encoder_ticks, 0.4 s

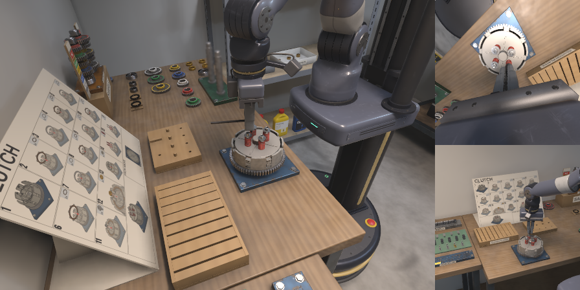R joints -26 27 91 0 62 -135, 438 184 1010, 0 0 -100, 33 94 0, 4. Torso joints 525. Base. Camera 635 631 1344, -20 -75 -63, -95 31 -8
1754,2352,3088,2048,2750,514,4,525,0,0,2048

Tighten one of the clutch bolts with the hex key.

1754,2358,3091,2050,2740,479,0,525,0,0,2048
